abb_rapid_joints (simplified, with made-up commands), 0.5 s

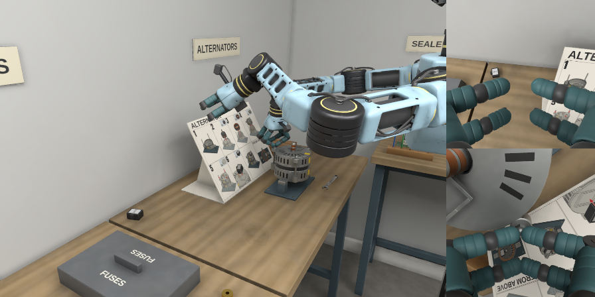R joints 79 12 -86 67 70 -87 1, 569 -52 139, 14 -10 -98, 58 82 0, 0, tips 19 -8 109, 19 8 109, -19 5 107, -19 -5 107. L joints 76 62 -65 108 -134 70 -36, 628 298 331, 79 9 -61, 12 -99 0, 18, tips 19 17 109, 19 -17 109, -19 -18 109, -19 17 108. Torso joints 786. Base. Camera 82 1064 565, 50 -79 -34, -84 -54 0
T_ROB_R: MoveAbsJ [79.4,11.9,-86.3,67.5,69.7,-87.5,1.2], v10, fine, tool0;
T_ROB_R: g_MoveTo 0.4;
T_ROB_R: Set_thumb [18.6,-8.2,108.9];
T_ROB_R: Set_index [18.6,8.3,108.8];
T_ROB_R: Set_middle [-18.6,5.2,107.3];
T_ROB_R: Set_ring [-18.6,-5.1,106.9];
T_ROB_L: MoveAbsJ [75.6,61.8,-65.4,108.3,-134.1,70.1,-36.1], v10, fine, tool0;
T_ROB_L: g_MoveTo 18.4;
T_ROB_L: Set_thumb [18.6,17.2,108.7];
T_ROB_L: Set_index [18.6,-17.5,108.6];
T_ROB_L: Set_middle [-18.6,-17.6,108.7];
T_ROB_L: Set_ring [-18.6,17.5,108.5];
Set_torso [786.5];
Set_base [0.0,0.0,0.0];

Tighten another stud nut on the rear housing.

T_ROB_R: MoveAbsJ [78.8,10.7,-85.6,66.0,68.8,-89.5,12.3], v20, fine, tool0;
T_ROB_R: g_MoveTo 0.0;
T_ROB_R: Set_thumb [18.6,2.8,99.9];
T_ROB_R: Set_index [18.6,-7.6,94.9];
T_ROB_R: Set_middle [-18.6,-7.9,96.3];
T_ROB_R: Set_ring [-18.6,7.0,95.9];
T_ROB_L: MoveAbsJ [75.6,61.8,-65.4,108.2,-134.0,70.0,-36.2], v10, fine, tool0;
T_ROB_L: g_MoveTo 18.0;
T_ROB_L: Set_thumb [18.6,17.2,108.6];
T_ROB_L: Set_index [18.6,-17.5,108.5];
T_ROB_L: Set_middle [-18.6,-17.5,108.8];
T_ROB_L: Set_ring [-18.6,17.4,108.6];
Set_base [-0.1,0.0,0.0];
